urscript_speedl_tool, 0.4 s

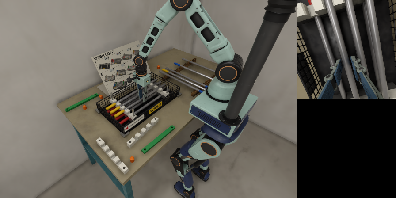R -46 692 818, 0 100 0, -71 0 71, 27. Base. Camera 752, -1 65 76, 100 1 0

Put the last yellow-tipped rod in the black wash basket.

speedl(in_tool([-0.005, 0.000, -0.033, 0.00, 0.00, -0.13]), a=5)
rq_move(204)
set_base([0.000, 0.000, 0.000])
